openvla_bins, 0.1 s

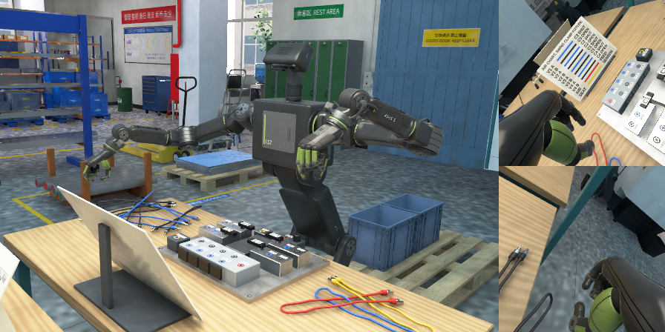R -617 65 1853, -3 97 22, -91 7 -41, 11, tips 17 28 106, 17 65 108, 6 43 75, -10 40 66, -22 39 60. L 166 22 1219, -3 97 22, 94 -5 33, 14, tips 15 -26 124, 15 -67 125, 6 -44 74, -10 -40 66, -21 -39 59. Base. Camera 612, 3 -97 -23

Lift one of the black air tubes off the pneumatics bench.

128 133 128 122 129 126 31 128 128 128 128 128 128 128 128 128 128 128 128 128 128 128 128 128 128 128 128 128 36 128 128 128 128 128 128 128 128 128 128 128 128 128 128 128 128 128 128
